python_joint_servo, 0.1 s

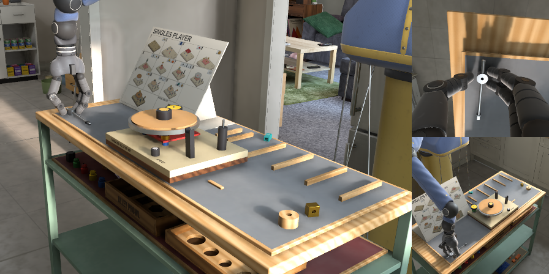R joints 94 50 -124 56 -64 18 -80, 858 -711 32, 0 0 -100, -100 0 0, 27, tips 0 -25 177, 15 24 178, -15 24 178. Torso joints 805. Base. Camera 1500 799 500, -59 -73 -33, -78 62 3
arm.servo_j([1.635, 0.875, -2.164, 0.981, -1.125, 0.319, -1.398])
arm.gripper.move(0.027)
arm.move_thumb(0.000, -0.025, 0.177)
arm.move_index(0.015, 0.024, 0.178)
arm.move_middle(-0.015, 0.024, 0.178)
torso.move(0.805)
base.move(0.000, 0.000, 0.000)

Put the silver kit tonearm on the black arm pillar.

arm.gripper.move(0.025)
arm.move_thumb(0.000, -0.023, 0.177)
arm.move_index(0.015, 0.021, 0.178)
arm.move_middle(-0.015, 0.022, 0.178)
